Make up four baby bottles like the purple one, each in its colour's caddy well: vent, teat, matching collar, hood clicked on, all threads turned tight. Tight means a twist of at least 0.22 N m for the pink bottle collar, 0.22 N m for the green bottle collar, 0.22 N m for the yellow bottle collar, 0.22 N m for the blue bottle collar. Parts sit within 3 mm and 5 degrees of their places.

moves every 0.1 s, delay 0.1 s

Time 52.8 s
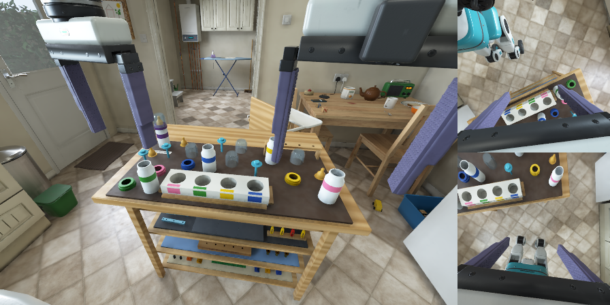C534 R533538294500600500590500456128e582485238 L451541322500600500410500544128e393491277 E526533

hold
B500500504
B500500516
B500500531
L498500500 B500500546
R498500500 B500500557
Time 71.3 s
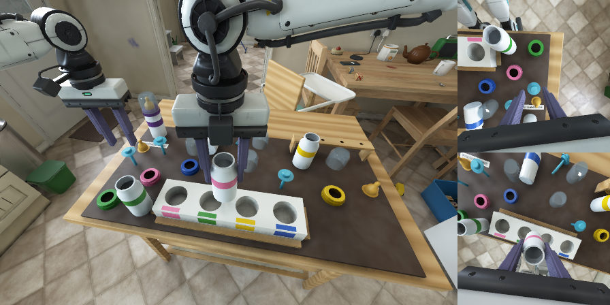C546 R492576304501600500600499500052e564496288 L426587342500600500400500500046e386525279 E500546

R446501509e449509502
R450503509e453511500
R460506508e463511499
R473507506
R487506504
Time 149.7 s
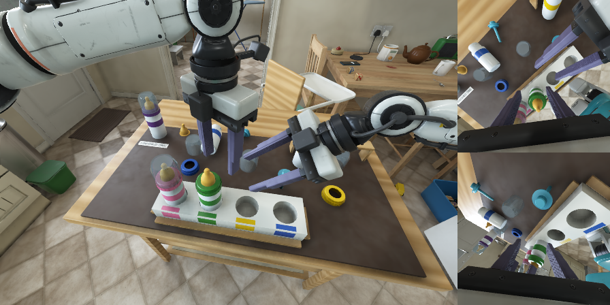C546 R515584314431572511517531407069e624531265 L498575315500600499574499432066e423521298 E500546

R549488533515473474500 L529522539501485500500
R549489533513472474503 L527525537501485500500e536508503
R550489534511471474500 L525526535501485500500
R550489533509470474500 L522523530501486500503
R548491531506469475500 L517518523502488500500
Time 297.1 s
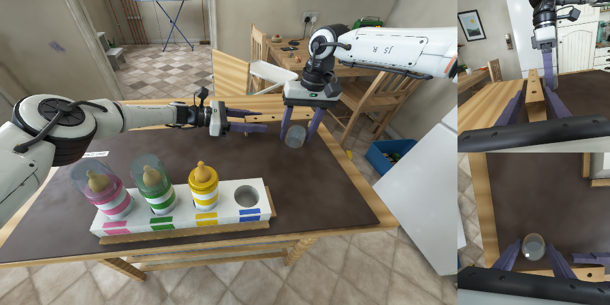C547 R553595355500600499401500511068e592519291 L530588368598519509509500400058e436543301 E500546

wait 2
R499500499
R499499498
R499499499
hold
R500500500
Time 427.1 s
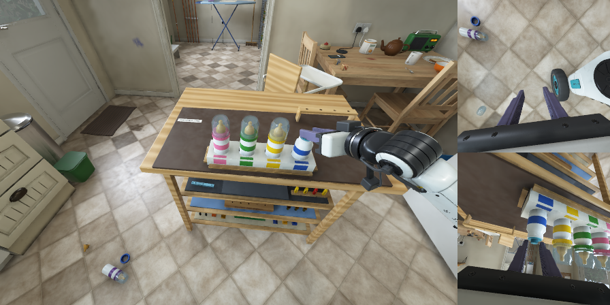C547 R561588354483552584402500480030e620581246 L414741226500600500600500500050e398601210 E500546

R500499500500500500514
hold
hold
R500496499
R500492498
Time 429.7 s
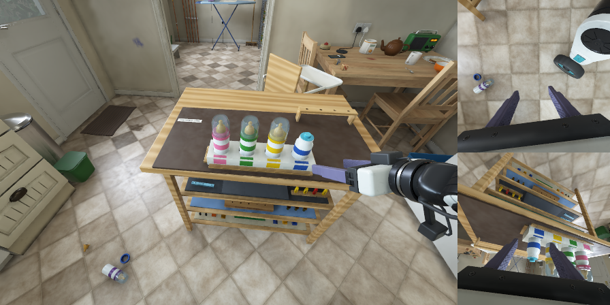C547 R570599322484571569402499479084e635559224 L405729244500600501561501420083e384591229 E500546

R504548471491497498500 L495493513499538500500
R504551471491497498500 L495495509499538500500
R504553471491496497500e498505485 L499497504500538500500
R504554472491495497500e498504489 L501500501500538500500
R505555473491495497500e498507489 L502502499499538500500
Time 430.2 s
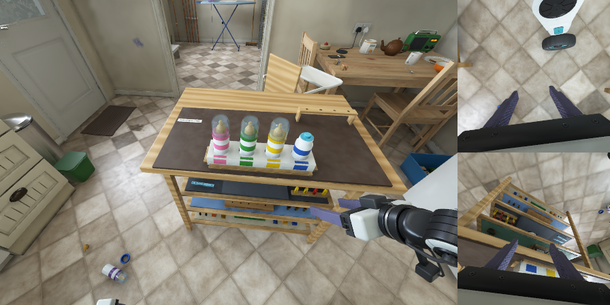C547 R571627307483582555404499472084e634561215 L404727248500600501492500400083e383588240 E500546

R505554472492495497500e496509491 L503503497499538500500e503502505
R506553472492494497500 L503504494500538500500
R507551471492494496500 L505506491500538500500e503506493
R509549471492494495500 L507507490500538500500e504508488
R512547469491491494500 L508509485499537500500e506510485
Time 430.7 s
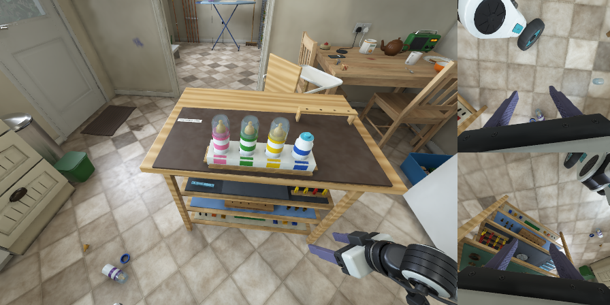C547 R574653293483589542407500463084e632565211 L406729245500600500433500425083e385589240 E500546

R516547467491488493500 L509510484500537500500e508511485
R520548465490484491500 L510511484500534500500e508511482
R522548463490480489500 L510511484500529500500e508512477
R523547462490477489500 L508509485500523500500e508510475
R524545462490474489500 L507507488500518500500e508508476
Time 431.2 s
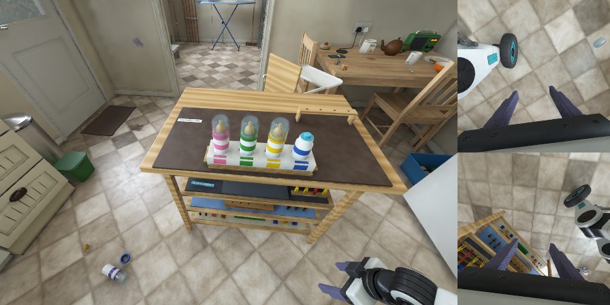C547 R584679274489597521423506437084e630569212 L411735237500600500402500478083e388595231 E500546

R523543465491471490500 L503505492500512500500e506505482
R521542467491470492500 L502503495500507500500e504504489
R517540471492469493500 L501502498
R512538476494468495500
R506536482497467497500 L500500499
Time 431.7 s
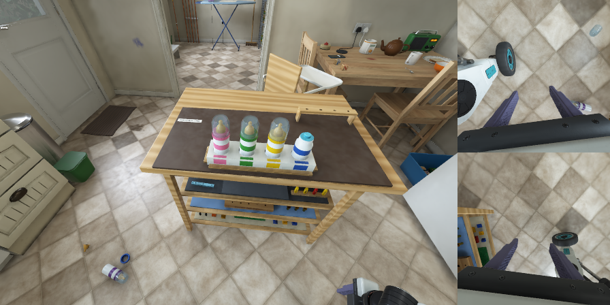C547 R596705255499600501475501403084e625579216 L412737234500600500400500494083e391598223 E500546

R501535486498467498500
R496534485499466499500
R492534483500464500500
R490533478500461500500
R489532475500461500500
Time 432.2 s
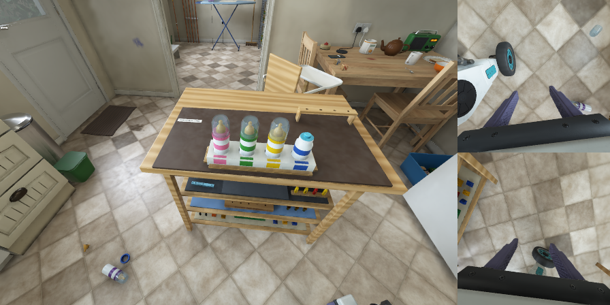C547 R594722247500600500534500406084e619588219 L412737233500600500400500494083e391598223 E500546

R490528475500464500500
R490524477500468500500
R492518482500474500500
R493514486500480500500
R496509490500486500500
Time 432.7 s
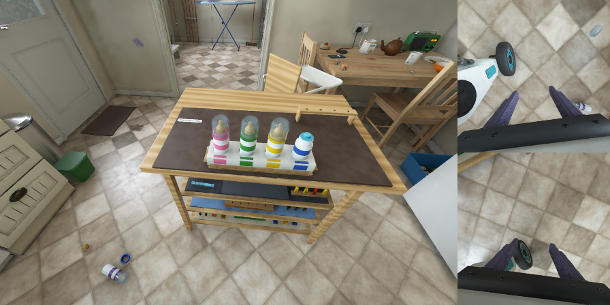C547 R588736234500600500583500445084e609597220 L412737233500600500400500494083e391598223 E500546

R497506493500492500500
R499503497500497499500
hold
R500499500500500500500
hold
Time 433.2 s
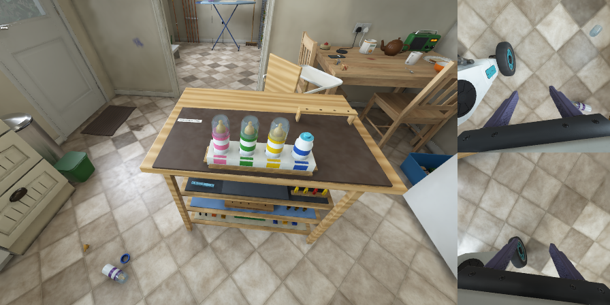C547 R587737233500600500587500451084e607599220 L412737233500600500400500494083e391598223 E500546

R500500500
B500500504
B500500510
B500500517
B500500525
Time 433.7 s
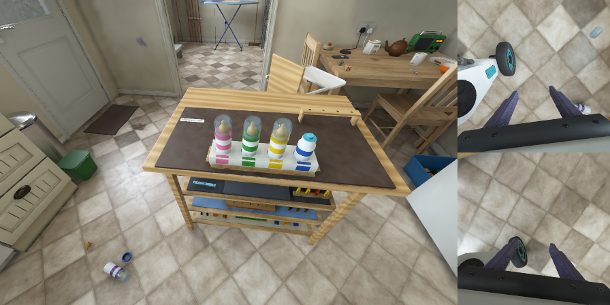C547 R587737233500600500587500451084e607599220 L412737233500600500400500494083e391598223 E500546

B500500532
R500500501 B500500538
B500500545
B500500551
B500500556
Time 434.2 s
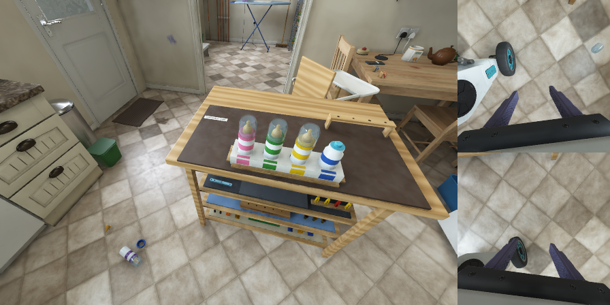C547 R587737233500600500587500451084e608599218 L412737233500600500400500494083e391598225 E500546

L500500499 B500500561
B500500567
B500500571
B500500574
B500500577
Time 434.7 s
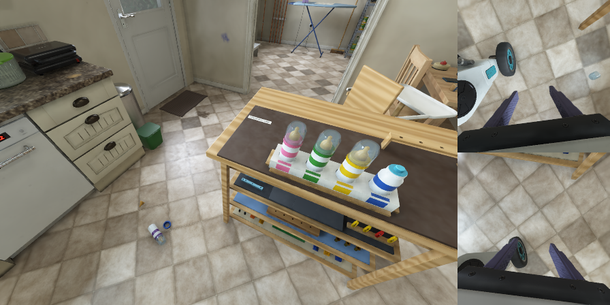C547 R587737233500600500587500451084e607599220 L412737233500600500400500494083e391598223 E500546

B500500580
B500500582
B500500583
R500500501500499500500 B500500583
B500500583
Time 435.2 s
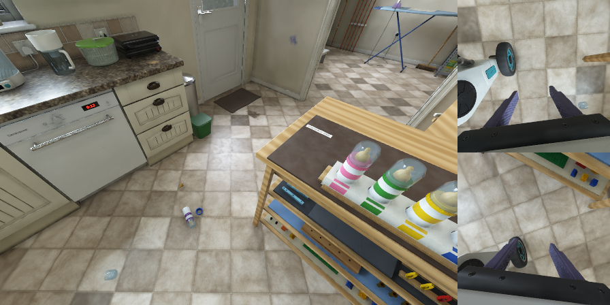C547 R587737233500600500587500451084e608599217 L412737233500600500400500494083e392598226 E500546

R500500500 B500500583
B500500582
B500500579
B500500576
B500500574
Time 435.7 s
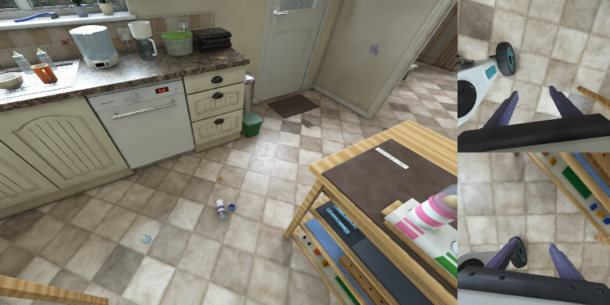C547 R587737233500600500588500452084e608599217 L412737233500600500400500494083e392598226 E500546

B500500570
B500500565
B500500560
B500500556
B500500550
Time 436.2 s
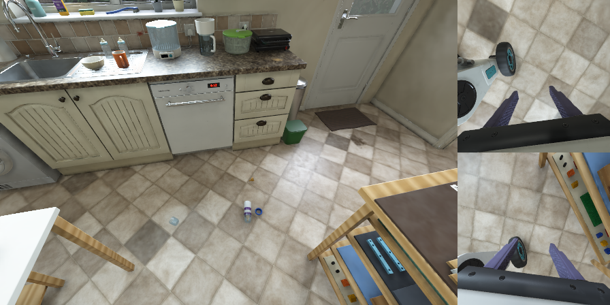C547 R587737233500600500588500452084e608599218 L412737233500600500400500494083e392598225 E500546

B500500543
R500500499 B500500537
L500500501 B500500530
R500500500500501500500 B500500523
B500500516
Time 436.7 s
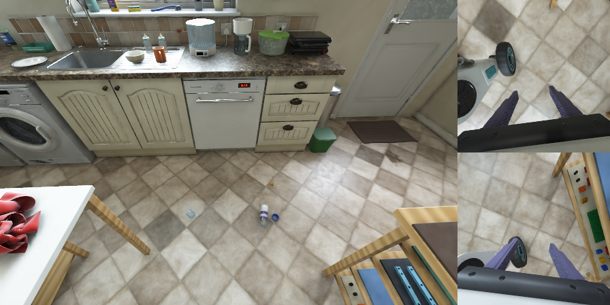C547 R587737233500600500588500452084e607599220 L412737233500600500400500494083e391598223 E500546

R500500499 B500500509
R500500499 B502500503
B508500500
B517500500
B527500500
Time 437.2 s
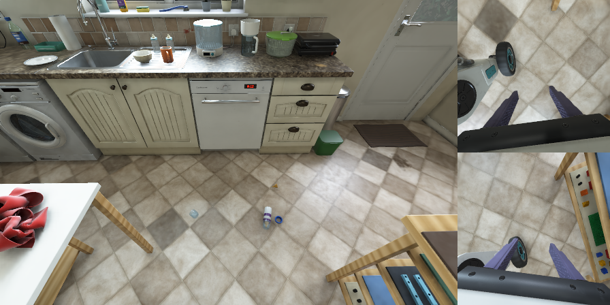C546 R587737233500600500587500451084e607599221 L412737234500600500400500494083e391598223 E500546

B536500500
B544500500
B551500500
B557500500
B561500500
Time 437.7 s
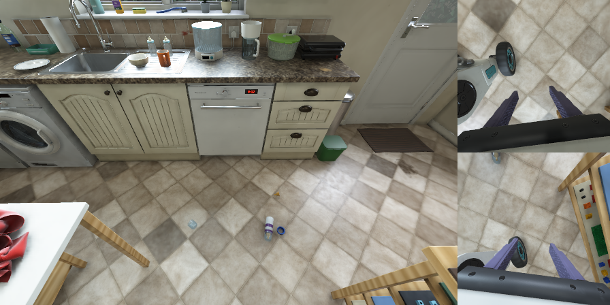C546 R587737233500600500587500451084e607599220 L412737233500600500400500494083e391598223 E500546

B565500500
B567500500
B568500500
B568500500
B566500500
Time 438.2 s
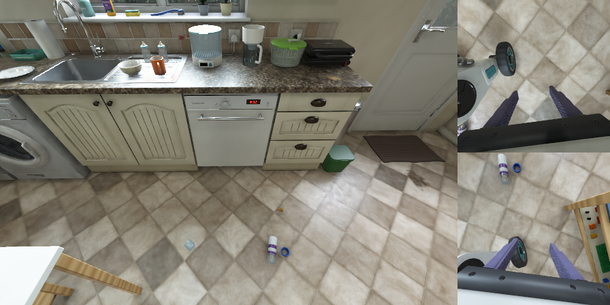C547 R587737233500600500587500451084e607599220 L412737233500600500400500494083e391598223 E500546

B563500500
B559500500
B553500499
B546500499
B538500500
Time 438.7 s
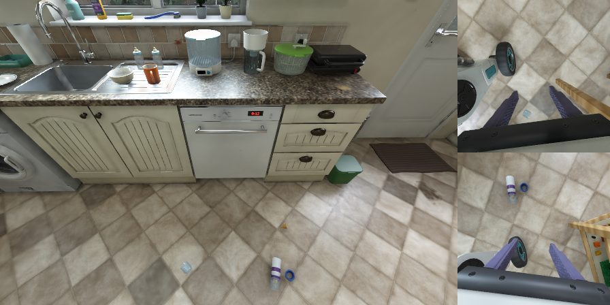C547 R587737232500600500587500451084e607598220 L412737233500600500400500494083e391598223 E500546

B530500500
B521500500
B511500500
hold
B501500500
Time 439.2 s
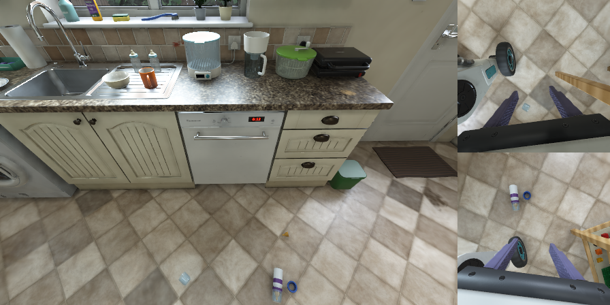C547 R587737232500600500587500451084e607598220 L412737233500600500400500494083e391598223 E500546

B502500500
B503500500
B504500500
R500500500 L500500500 B505500500
B507500500
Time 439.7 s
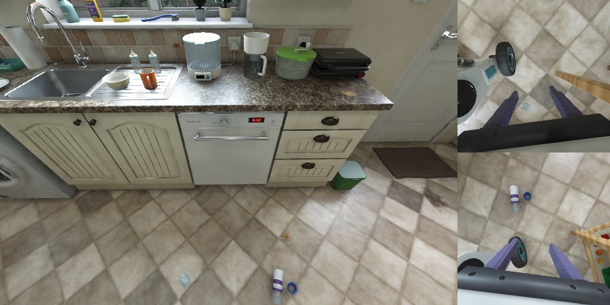C546 R587737233500600500587500451084e607599220 L412737233500600500400500494083e391598223 E500546

B507500500
B508500500
B508500500
B509500500
B509500500
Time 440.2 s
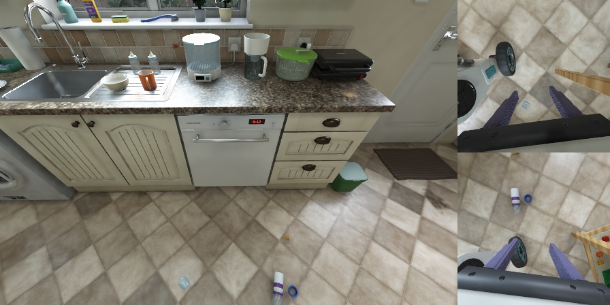C547 R587737233500600500587500451084e607599220 L412737233500600500400500494083e391598223 E500546

B510500500
B510500500
B511500500
B511500500
B511500500
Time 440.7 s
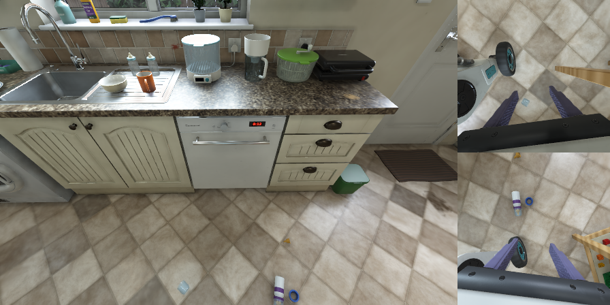C547 R587737233500600500587500451084e607599220 L412737233500600500400500494083e391598223 E500546

B510500500
B510500500
B510500500
B510500500
B510500500
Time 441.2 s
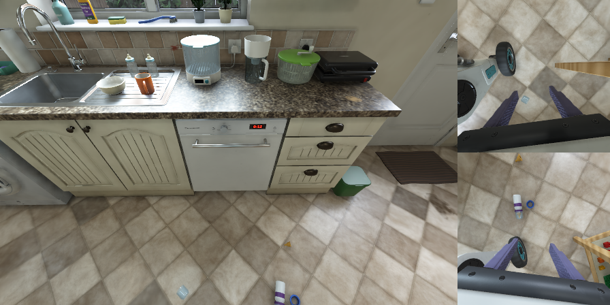C547 R587737233500600500587500451084e607599220 L412737233500600500400500494083e391598223 E500546

B509500500
B508500500
B507500500
B507500500
B506500500
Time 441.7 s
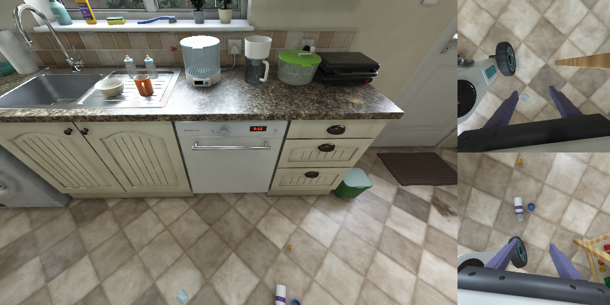C547 R587737233500600500587500451084e607599220 L412737233500600500400500494083e391598223 E500546

B505500500
B504500500
B503500500
B502500500
hold
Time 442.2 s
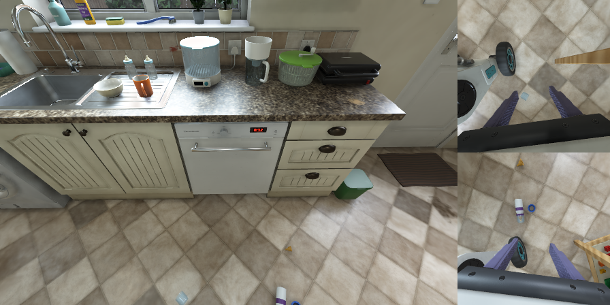C547 R587737233500600500587500451084e607599220 L412737233500600500400500494083e391598223 E500546

hold
B501500500
B502500500
B503500500
B504500500
B504500500
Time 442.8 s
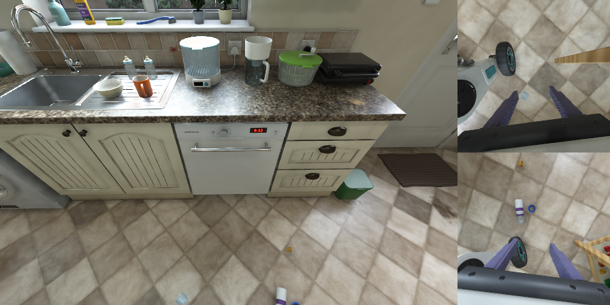C547 R587737233500600500587500451084e607599220 L412737233500600500400500494083e391598223 E500546

B504500500
B505500500
B505500500
B505500500
B505500500
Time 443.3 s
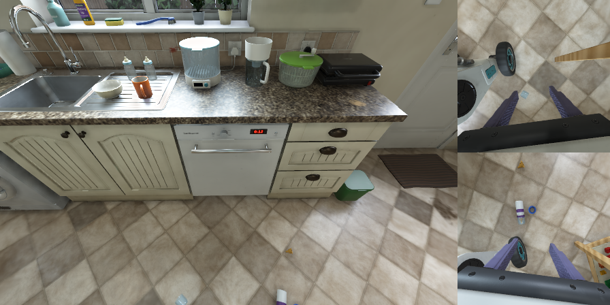C547 R587737232500600500587500451084e607599220 L412737233500600500400500494083e391598223 E500546

B505500500
B504500500
B503500500
B502500500
B502500500
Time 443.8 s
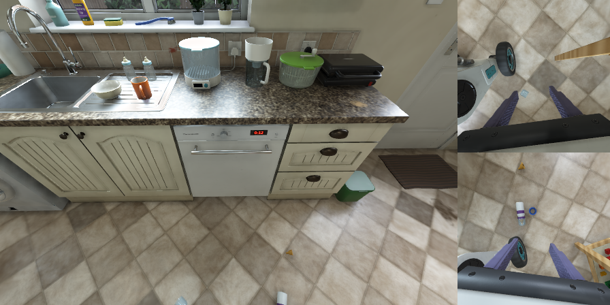C547 R587737233500600500587500451084e607599220 L412737233500600500400500494083e391598223 E500546

hold
B500500506
B500500521
B500500539
R500500501 B500500552
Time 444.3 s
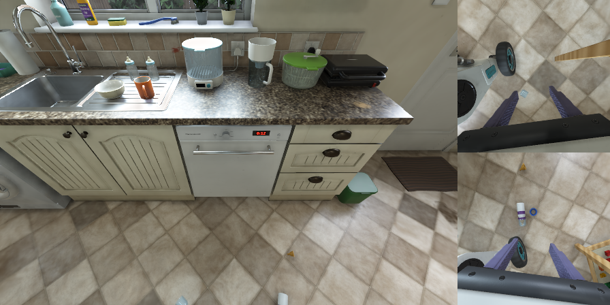C546 R587737233500600500587500451084e607599222 L412737233500600500400500494083e391598221 E500546

L500500499 B500500556
B500500550
B500500535
L500500501 B500500516
R500500499
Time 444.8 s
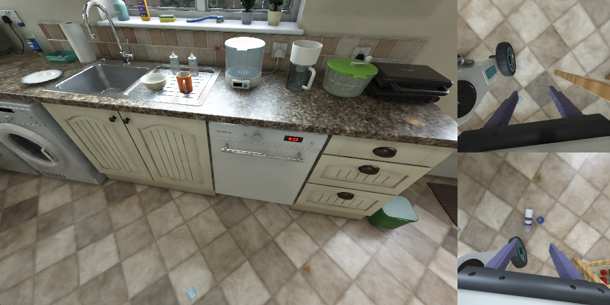C547 R588737233500600500587500451084e607599220 L412737233500600500400500494083e391598223 E500546

L500500501
hold
hold
hold
B500500497
B500500486
